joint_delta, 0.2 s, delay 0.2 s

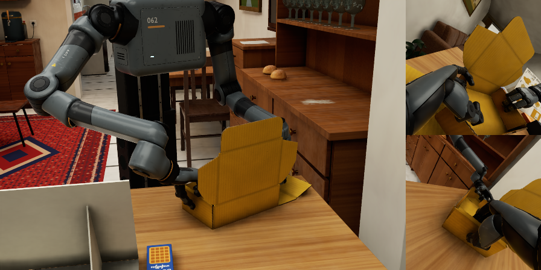R joints 22 52 -44 96 104 -55 -77, 466 -138 46, 1 25 -97, -3 97 25, 12, tips 17 31 122, 25 60 123, 6 60 122, -14 44 59. L joints -11 13 -10 96 90 -44 -1, 473 68 63, 0 -97 -22, -100 -2 6, 25, tips 18 -18 107, 26 -74 109, 6 -43 73, -13 -41 66. Torso joints 763. Base. Camera 1412 -723 589, -80 52 -30, 55 84 -3

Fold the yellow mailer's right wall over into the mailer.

R495476509456528486463488t504530489i499487496m500490497r500498500 L506496502485506498495499t499499500i500500500m500500500r500500500 B500500499
